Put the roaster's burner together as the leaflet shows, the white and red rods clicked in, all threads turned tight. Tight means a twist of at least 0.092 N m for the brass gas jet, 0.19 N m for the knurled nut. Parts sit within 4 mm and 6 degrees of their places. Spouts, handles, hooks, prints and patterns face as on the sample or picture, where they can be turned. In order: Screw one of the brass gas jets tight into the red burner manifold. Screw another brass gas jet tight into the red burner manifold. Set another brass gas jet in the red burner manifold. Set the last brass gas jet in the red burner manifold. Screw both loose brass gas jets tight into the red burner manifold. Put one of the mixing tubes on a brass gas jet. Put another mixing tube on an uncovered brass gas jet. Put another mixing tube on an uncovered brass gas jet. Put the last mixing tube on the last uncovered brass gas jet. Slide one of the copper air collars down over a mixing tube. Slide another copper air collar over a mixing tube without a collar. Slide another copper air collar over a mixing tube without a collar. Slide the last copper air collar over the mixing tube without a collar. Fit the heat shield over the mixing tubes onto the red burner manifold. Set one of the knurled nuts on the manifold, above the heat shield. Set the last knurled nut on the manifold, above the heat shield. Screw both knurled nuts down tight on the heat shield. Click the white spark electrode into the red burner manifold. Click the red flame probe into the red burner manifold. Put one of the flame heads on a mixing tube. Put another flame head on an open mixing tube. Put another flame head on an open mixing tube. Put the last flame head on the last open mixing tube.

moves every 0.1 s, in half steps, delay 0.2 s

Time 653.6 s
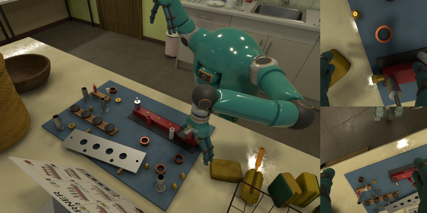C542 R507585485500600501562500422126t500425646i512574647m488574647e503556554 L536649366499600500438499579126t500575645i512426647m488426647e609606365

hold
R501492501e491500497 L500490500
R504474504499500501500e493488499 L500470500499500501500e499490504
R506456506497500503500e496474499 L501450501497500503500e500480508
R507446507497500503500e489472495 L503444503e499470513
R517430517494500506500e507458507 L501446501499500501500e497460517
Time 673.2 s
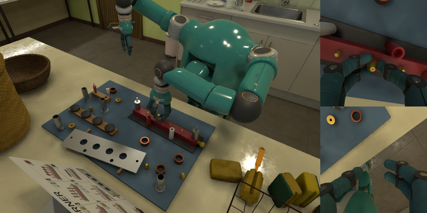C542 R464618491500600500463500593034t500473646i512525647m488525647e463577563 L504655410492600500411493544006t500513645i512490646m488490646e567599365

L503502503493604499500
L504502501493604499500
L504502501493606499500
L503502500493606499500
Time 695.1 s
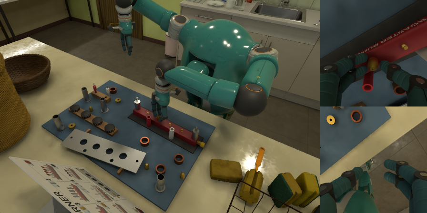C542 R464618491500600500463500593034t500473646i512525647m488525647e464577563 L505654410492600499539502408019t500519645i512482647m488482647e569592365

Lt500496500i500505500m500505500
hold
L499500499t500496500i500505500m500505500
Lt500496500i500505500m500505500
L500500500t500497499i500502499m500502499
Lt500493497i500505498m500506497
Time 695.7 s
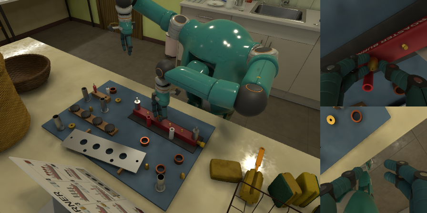C542 R465618491500600500463500593034t500473646i512525647m488525647e464577563 L505654410492600499538502408012t500516645i512486647m488486647e569592364

Lt500488494i500508496m500509495
Lm500509496
L500498500497524500500t500488495m500510497
L500498500494568500500t500488495i500507498
L500498500493600499500m500510496
L500500500491608498500t500487495
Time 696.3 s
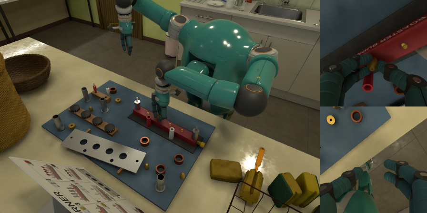C542 R464618491500600500463500593034t500473646i512525647m488525647e464577563 L505654409492600499532502405007t500513644i512490645m488488646e569593364

L499500501490608499500t500486494i500508497m500511495
L499498501490610499500e500496500
L500498500493586499500m500510496
L500500500497542500500
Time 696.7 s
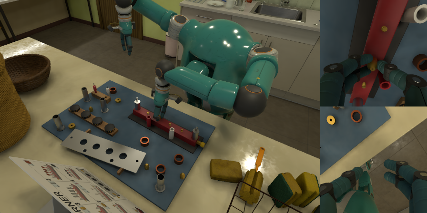C542 R464618491500600500463500593034t500473646i512525647m488525647e464577563 L504654409492600499457495410006t500513645i512490645m488489646e569593364

L500500500500510500500
hold
hold
L500498500496546499500
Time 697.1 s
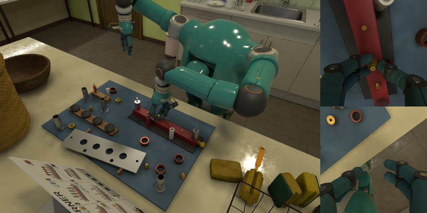C542 R464618491500600500463500593034t500473646i512525647m488525647e464577563 L504654409492600499425493434006t500513645i512491645m488489646e569593364

L500498500493592499500
L500500500492608500500
L500500500492608501500
L500498500490608499500
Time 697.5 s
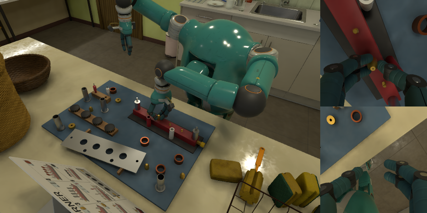C542 R464618491500600500463500593034t500473646i512525647m488525647e464577563 L504654410492600499408492462006t500513645i512491645m488489646e568594365

L500500500491602498500e499494501
L500500500496564499500
hold
L500500500499504501500
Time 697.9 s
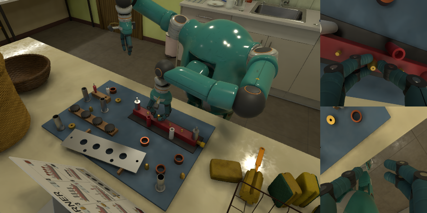C542 R464618491500600500463500593034t500473646i512525647m488525647e464577563 L504655410492600499409493540006t500513645i512491645m488489646e568594365

hold
hold
L500498500497544500500
L501498501493590499500
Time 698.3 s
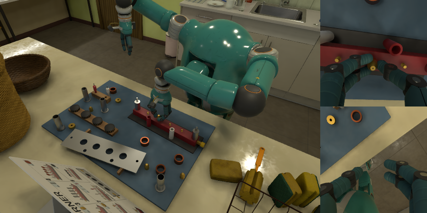C542 R464618491500600500463500593034t500473646i512525647m488525647e464577563 L504655410492600499413493550006t500513645i512491645m488489646e568593365

L501500501493608499500
L501500501493610499500
L503500500493610499500
L503500500492602500500
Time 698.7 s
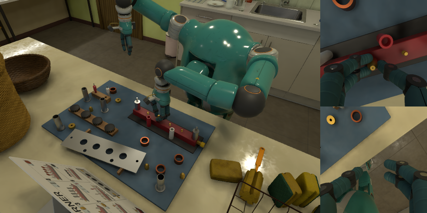C542 R464618491500600500463500593034t500473646i512525647m488525647e464577563 L504654410492600499442496581006t500513645i512491646m488489646e568594365

L500500500494562500500
L500500500497522500500
hold
hold
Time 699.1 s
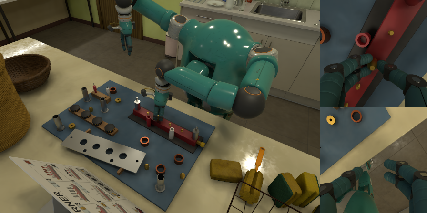C542 R464618491500600500463500593034t500473646i512525647m488525647e464577563 L504655410492600500516502599006t500513645i512490646m488490646e568595365

L500500500497544500500t500481490i500512495m500512495
L501500499494582498500t500479489i500513494m500513494
L500500500496560499500i500514494m500513495
Lt500479489
